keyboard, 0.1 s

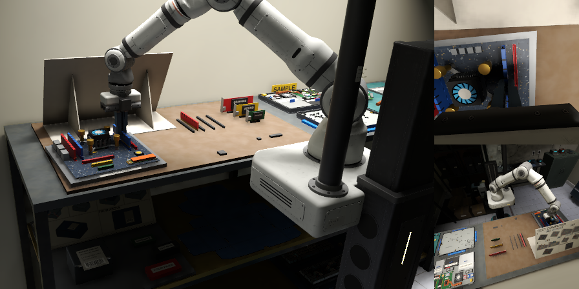R -266 505 1260, -1 100 1, 84 0 55, 5. Base. Camera 1430, 2 39 92, 100 -6 0

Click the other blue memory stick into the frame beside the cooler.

> f6 x5
